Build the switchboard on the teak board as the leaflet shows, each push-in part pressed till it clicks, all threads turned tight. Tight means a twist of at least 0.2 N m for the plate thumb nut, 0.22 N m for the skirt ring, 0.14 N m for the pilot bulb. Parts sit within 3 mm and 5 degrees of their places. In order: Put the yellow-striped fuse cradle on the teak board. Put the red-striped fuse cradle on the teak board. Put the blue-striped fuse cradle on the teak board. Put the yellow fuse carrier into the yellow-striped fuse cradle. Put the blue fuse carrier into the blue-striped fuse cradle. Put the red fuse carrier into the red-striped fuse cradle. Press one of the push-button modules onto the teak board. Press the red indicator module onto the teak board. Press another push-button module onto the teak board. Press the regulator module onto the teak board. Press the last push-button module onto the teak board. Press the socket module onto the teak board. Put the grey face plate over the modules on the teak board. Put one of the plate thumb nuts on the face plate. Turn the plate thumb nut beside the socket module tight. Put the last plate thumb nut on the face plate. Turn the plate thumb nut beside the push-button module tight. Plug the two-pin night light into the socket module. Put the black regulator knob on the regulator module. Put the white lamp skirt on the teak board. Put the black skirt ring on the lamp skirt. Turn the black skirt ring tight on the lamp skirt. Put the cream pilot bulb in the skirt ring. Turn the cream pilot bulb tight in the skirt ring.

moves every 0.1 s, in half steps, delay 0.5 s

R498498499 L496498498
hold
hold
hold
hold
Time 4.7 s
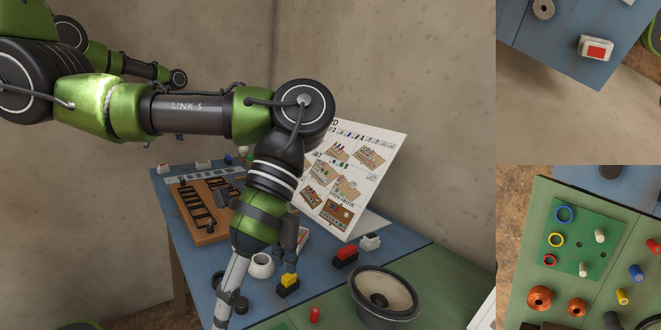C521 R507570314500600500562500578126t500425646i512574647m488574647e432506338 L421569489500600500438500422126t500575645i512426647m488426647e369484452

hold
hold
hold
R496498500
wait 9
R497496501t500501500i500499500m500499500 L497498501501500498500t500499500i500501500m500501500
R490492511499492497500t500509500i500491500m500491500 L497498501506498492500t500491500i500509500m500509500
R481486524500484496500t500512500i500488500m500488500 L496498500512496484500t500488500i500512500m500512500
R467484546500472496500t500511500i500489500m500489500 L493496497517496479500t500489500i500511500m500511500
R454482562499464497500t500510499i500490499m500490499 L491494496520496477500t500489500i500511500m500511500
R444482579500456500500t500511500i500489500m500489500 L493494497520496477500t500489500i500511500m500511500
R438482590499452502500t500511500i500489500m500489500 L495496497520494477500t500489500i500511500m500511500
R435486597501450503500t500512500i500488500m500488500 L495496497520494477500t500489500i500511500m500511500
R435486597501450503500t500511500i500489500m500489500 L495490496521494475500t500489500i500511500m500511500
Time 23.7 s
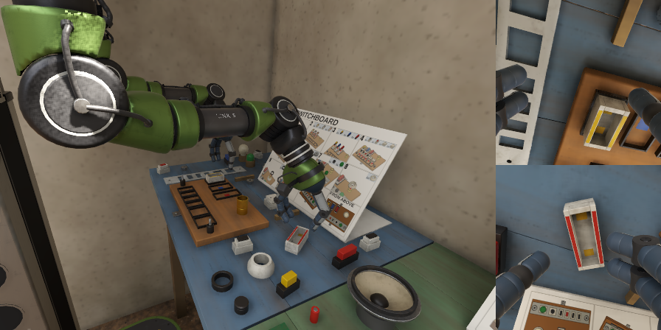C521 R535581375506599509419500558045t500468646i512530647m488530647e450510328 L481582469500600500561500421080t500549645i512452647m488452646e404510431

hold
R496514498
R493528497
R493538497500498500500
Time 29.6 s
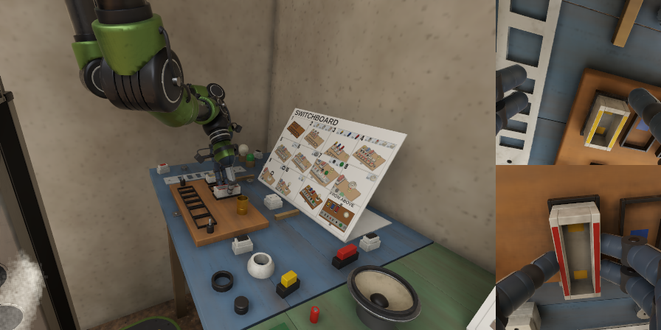C521 R488588429508599508454497589026t500479644i512522646m488521646e459506359 L481582470500600500561500421080t500549645i512452647m488452646e403510431

hold
hold
hold
hold
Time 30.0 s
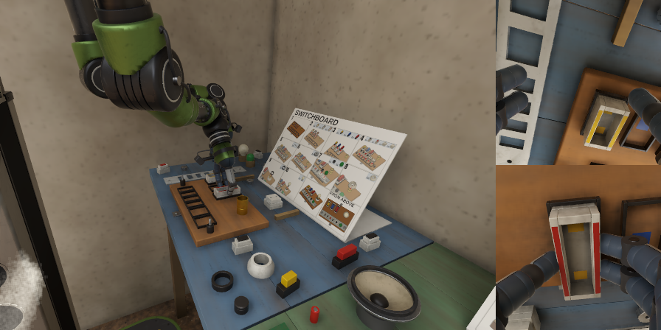C521 R488589429508599508454497589026t500479644i512521646m488521646e459506360 L481582469500600500561500421080t500549645i512452647m488452646e403510431

hold
Rt500522491i500479492m500479492
Rt500510497i500491497m500491497
Rt500499500i500501500m500501500
Rt500498500i500502500m500502500
R501500498t500497500i500503500m500503500
Rt500497500i500503500m500503500
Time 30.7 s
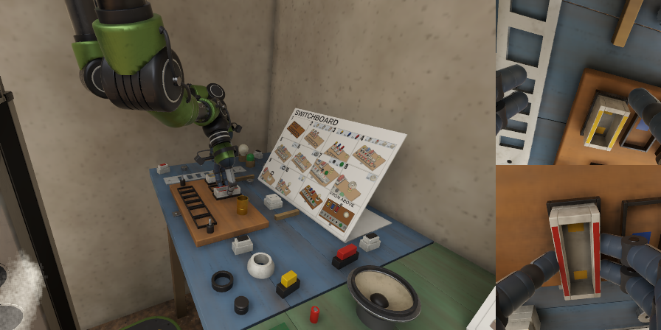C521 R488589429508599508454497589026t500478644i512522646m488522646e459506360 L481582470500600500561500421080t500549645i512452647m488452646e403510431

Rt500497500i500503500m500503500
Ri500503500m500503500
Rt500497500
Rt500498501m500502500
Rt500498501i500501500
R498488499
R499472497
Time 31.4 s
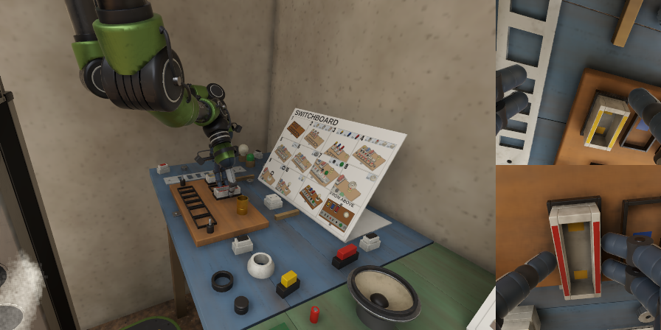C521 R488589429508599508454497589036t500473645i512527646m488527646e459506360 L481582470500600500561500421080t500549645i512452647m488452646e403510431

R500454496504498500500
R502442487507496499500t500503500i500498500m500498500
R514438462509492500500t500505500i500495500m500495500
R528442429510490498500t500505500
R542458396504490500500t500501500i500499500m500499500
R551476376495494502500t500505498i500497499m500497499
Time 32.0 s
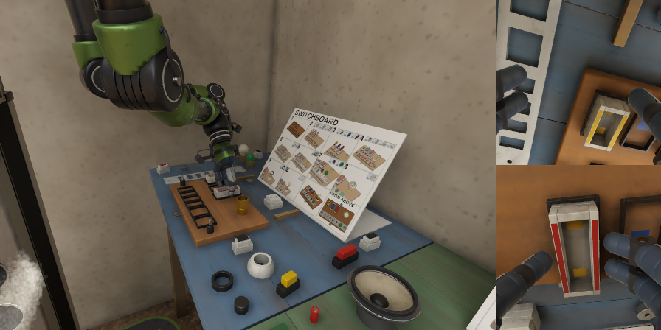C521 R488588429508599508454497589040t500471646i512528646m488528646e459506359 L481582470500600500561500421080t500549645i512452647m488452646e403510431

R557494365487498505500t500501500i500499500m500499500
R558502363484500506500t500504500i500497500m500498500
R558506363487498505500t500507498i500495499m500495499
R558506363489496504500t500499500i500500501m500499500
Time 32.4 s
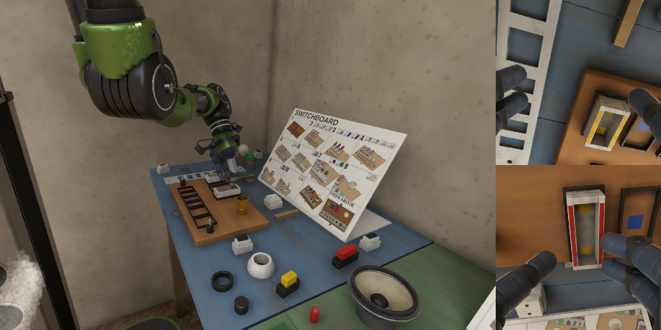C521 R490579425508599513451493587033t500475646i512525646m488525646e458508350 L481582470500600500561500421080t500549645i512452647m488452646e403510431

R558506363492494503500t500497501
R556506363495494502500i500502501m500502501
R556506363495494502500
R556506363495492502500
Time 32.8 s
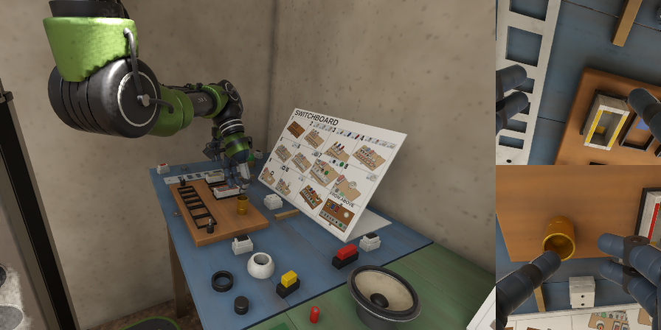C521 R498576405506599509449495586029t500477645i512523646m488523646e455510335 L481582469500600500561500421080t500549645i512452647m488452646e403510431

R558506363495492502500
R557508365496492500500
R553514372496494500500
R548522383494494499500
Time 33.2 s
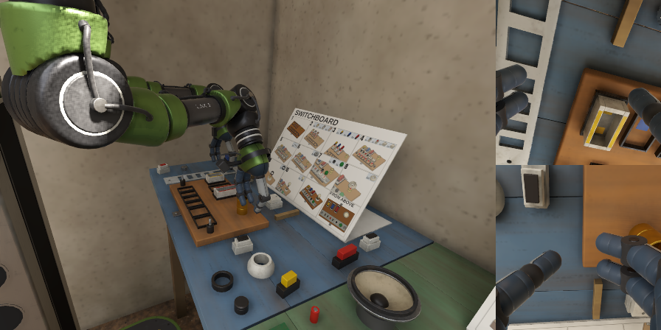C521 R508577383503600505447497585028t500477645i512522647m488522646e449510324 L481582469500600500561500421080t500549645i512452647m488452646e403510431

R537530409
R525534439
R514528467498498499500
hold
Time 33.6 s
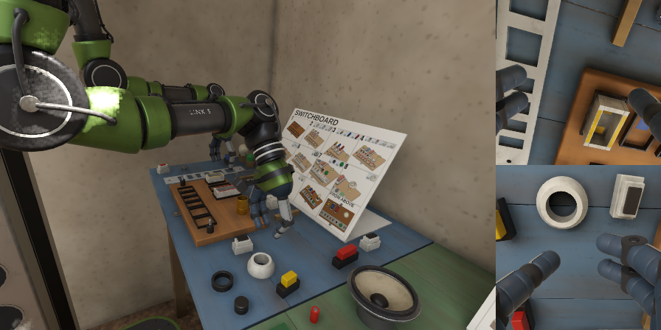C521 R517578361500600503443498582029t500477646i512522647m488522647e441509320 L481582469500600500561500421080t500549645i512452647m488452646e404510431

hold
hold
hold
L498498499
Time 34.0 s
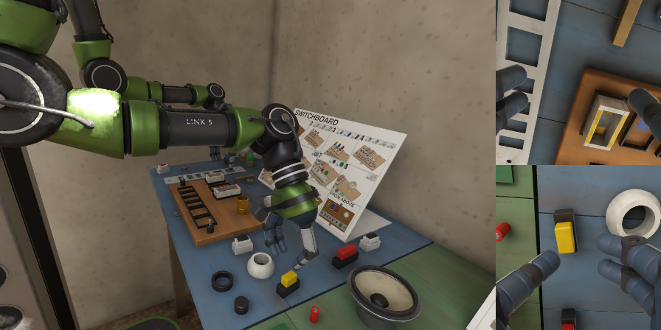C521 R523582345500600501441499581029t500477646i512522647m488522647e437508323 L481582469500600500561500421080t500549645i512452647m488452646e404510431

hold
Re500508500 Le498508499
Re498516499 L498498499e498516499
Re496524498 Le496526498
Re495530497 Le496532498
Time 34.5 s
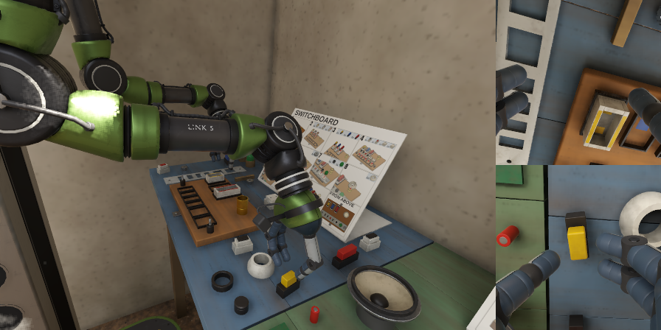C521 R524584343500600500441500581029t500477646i512522647m488523647e437508323 L481582469500600500561500421080t500549645i512452647m488452646e404510431

Re495534497 Le496536498
R498498499e495540497 Le496542498
Re495544497 Le498546499
Re495550497 Le498550499
R498498499e496552498 L498496499e498554499
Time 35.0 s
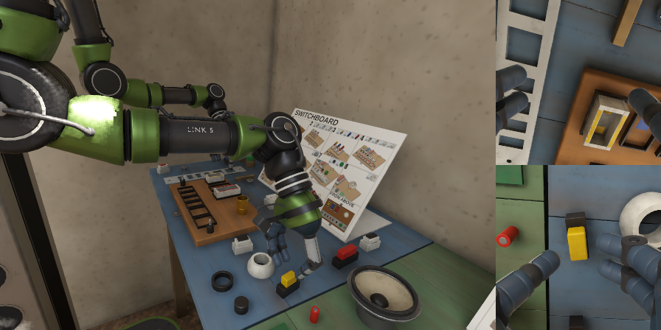C521 R524585343500600500441500581029t500477646i512522647m488523647e437510323 L481582469500600500561500421080t500549645i512452647m488452646e403512430

Re498554499 Le500556500
Re498556499 Le502556501
Re500556500 Le504556502
Re502556501 Le503556504
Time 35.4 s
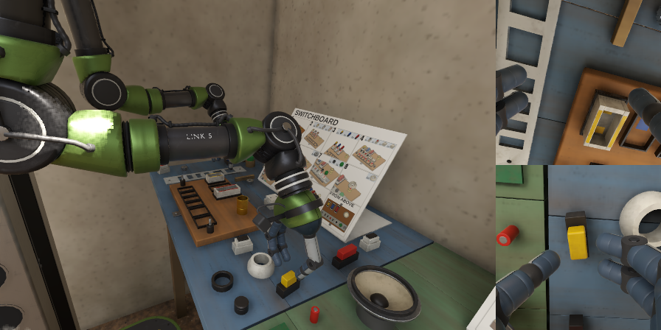C521 R524584343500600500441500581029t500477646i512522647m488523647e436516323 L481582469500600500561500421080t500549645i512452647m488452646e402518430

Re504556502 Le505556504
Re504558502 L498500499e506556505
Re505558503 Le508556506
Re507558503 Le508556506
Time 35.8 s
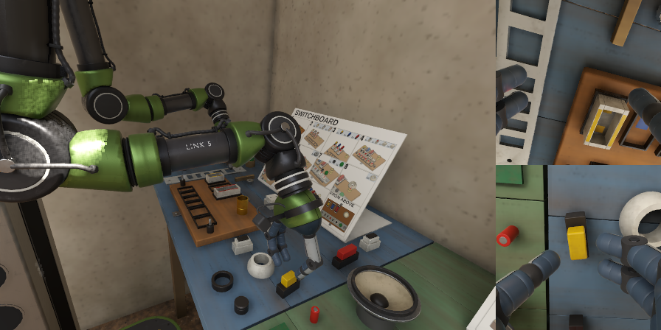C521 R524584343500600500441500581029t500477646i512522647m488522647e435525322 L481582469500600500561500421080t500549645i512452647m488452646e402527430

Re507556503 Le510552507
R498500499e509550504 Le510546507
Re507542503 L498500499e508540506
Re507534503 Le506532505
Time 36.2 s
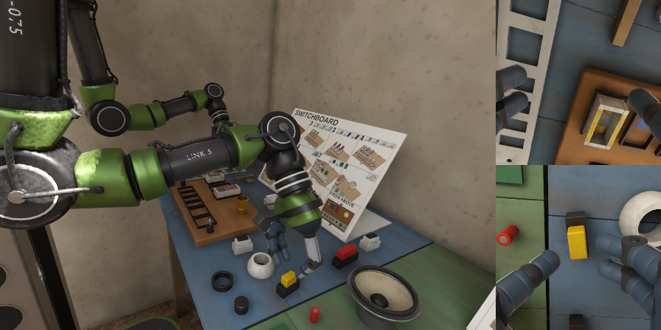C521 R524584343500600500441500581029t500477646i512522647m488523647e435534322 L481582469500600500561500421080t500549645i512452647m488452646e403536430

Re507528503 L498502499e506524505
Le505518504
hold
hold
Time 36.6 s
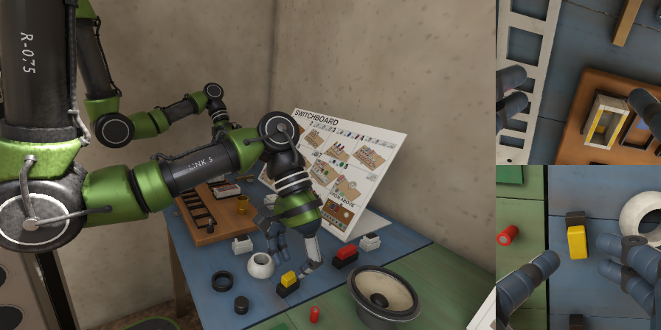C521 R524584343500600500441500581029t500477646i512522647m488523647e436543323 L481582469500600500561500421080t500549645i512452647m488452646e404544431

hold
hold
L502480501502502496500
L506458505503506488500
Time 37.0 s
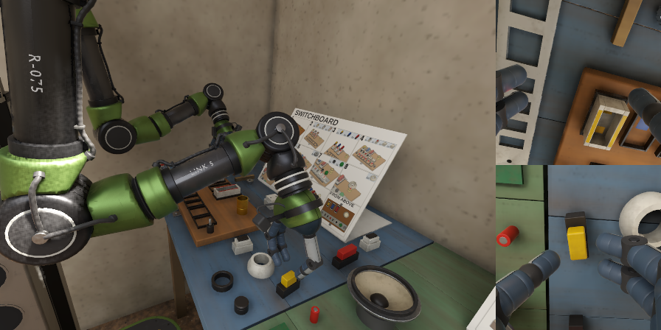C521 R524584343500600500441500581029t500477646i512522647m488523647e437548323 L481582469500600500561500421080t500549645i512452647m488452646e405549432

L515438514510514471500
L525432526517522457500
R498500499 L535438533526534451500
L542450538535542450500
L545464540545548457500
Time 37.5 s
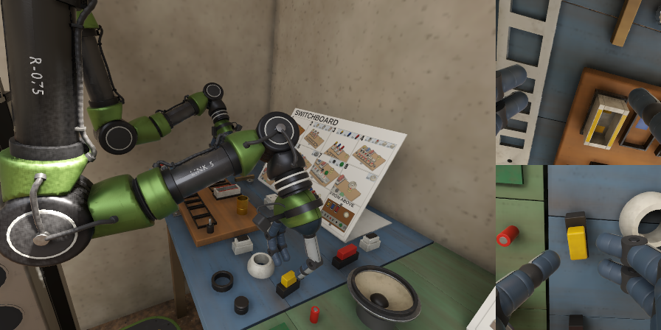C521 R524584343500600500441500581029t500477646i512522647m488523647e437548323 L481581470501600501560500420080t500549645i512452647m488452646e405549432

L544474537552550465500
L540482533560552478500
L533488527563552489500
L531492524565552494500
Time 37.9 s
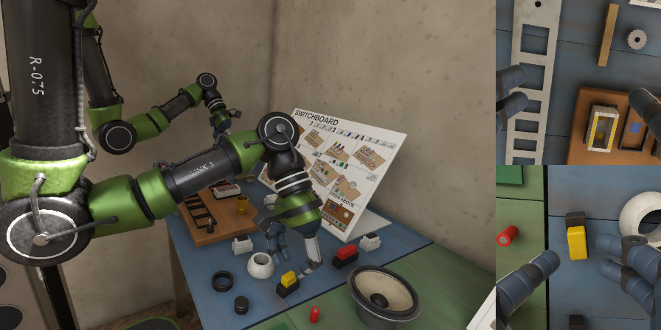C521 R524584343500600500441500581029t500477646i512522647m488522647e437548323 L486571474523597508549496413080t500549645i512452647m488452646e404549432

L529492523566552497500
L525494521560554505500
L523494520555556516500
L523496518550558524500
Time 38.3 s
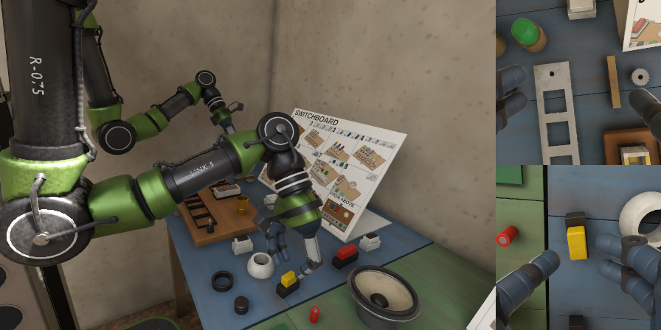C521 R524584343500600500441500581029t500477646i512522647m488523647e437548323 L494566480545586525524516404080t500549645i512452647m488452646e404549432

L523496518550558529500
L521498517553558528500
L521496517556558523500
L519498516558558517500
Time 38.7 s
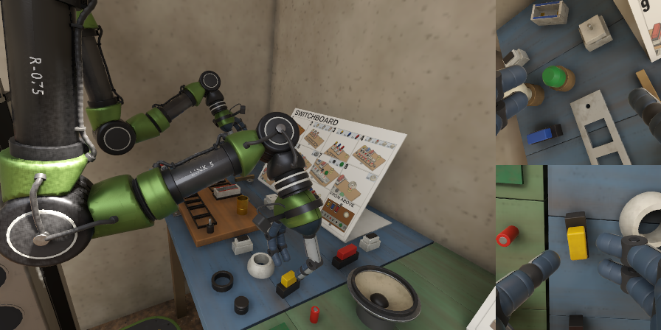C521 R524584343500600500441500581029t500477646i512522647m488523647e437548323 L499565485555574539496549413080t500549645i512452647m488452646e404549431

L519498516557558515500
L518498518549560522500
L520498519544560533500
L521496521541558540500
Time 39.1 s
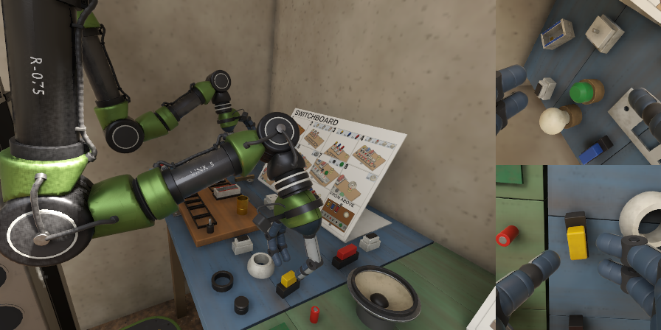C521 R524585343500600500441500581029t500477646i512522647m488523647e437548323 L503565488558570541463568437080t500549645i512452647m488452646e410549434

R500500500 L523498520539558543500
L527498522533558547500
L530498526524558552500
L532496526519558556500
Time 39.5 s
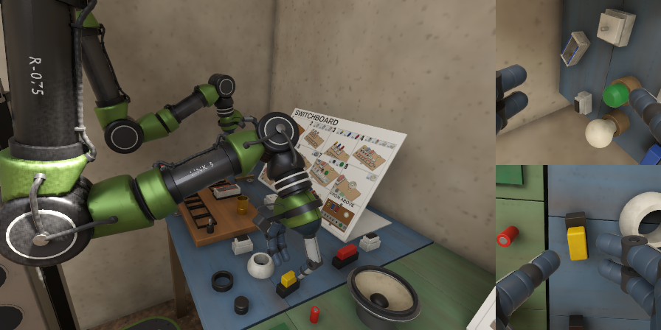C521 R524584343500600500441500581029t500477646i512522647m488523647e437548323 L506564491565564541441576475080t500549645i512452647m488452646e410549433

L533496527519556556500
L535498528519556556500
L538500532515556556500
L542502536504552560500
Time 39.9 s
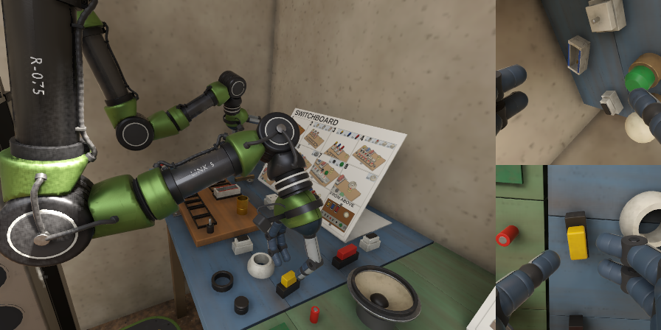C521 R524585343500600500441500581029t500477646i512522647m488523647e437548323 L510564494561571534422561513080t500549645i512452647m488452646e417547436

L546504538496550563500
L551506542489552559500
L552512543488558552500
L551516545491566538500
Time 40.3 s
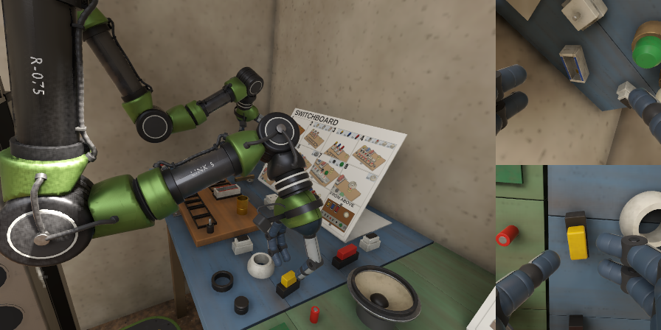C521 R524585343500600500441500581029t500477646i512522647m488523647e437548323 L516565499546585526416532544080t500549645i512452647m488452646e430542441

L548522543493574523500
L542528541497578512500
L540534537499580502500
L539544534502578496500
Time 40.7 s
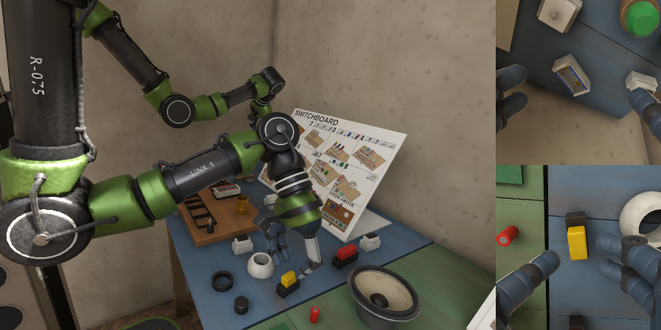C521 R524585343500600500441500581029t500477646i512522647m488522647e437548323 L523566505521597514426506567080t500549645i512452647m488452646e446532448

L536552531503574495500
L530562526503562495500
L521566521500548496500
L514564513500532496500
